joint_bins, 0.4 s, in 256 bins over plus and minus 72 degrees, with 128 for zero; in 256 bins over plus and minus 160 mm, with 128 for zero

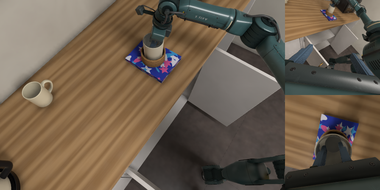R joints 58 86 -44 69 -98 88 -1, 408 -668 1018, 24 -9 -97, -31 -95 1, 35. L joints 76 39 -41 92 -55 89 -27, 439 92 1197, -19 -84 -51, -97 9 21, 110. Torso joints 388. Camera 485 -162 1625, -1 -42 -91, -99 13 -5

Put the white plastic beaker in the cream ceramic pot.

123 129 125 129 131 121 129 93 128 128 128 128 128 128 128 255 128
